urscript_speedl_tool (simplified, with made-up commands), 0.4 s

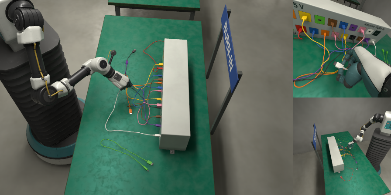R -84 1254 965, 13 96 26, 88 1 -48, 5, tips 19 32 107, 18 58 109, 7 45 62, -10 43 56, -22 42 51. Base. Camera 1344, 3 82 57, 100 -3 0

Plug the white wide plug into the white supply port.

speedl(in_tool([-0.060, 0.134, -0.048, -0.20, -0.02, 0.65]), a=5)
rq_move(255)
set_thumb([0.000, 0.000, 0.000])
set_index([0.000, 0.000, 0.000])
set_middle([0.000, 0.000, 0.000])
set_ring([0.000, 0.000, 0.000])
set_little([0.000, 0.000, 0.000])
set_base([0.000, 0.000, 0.000])
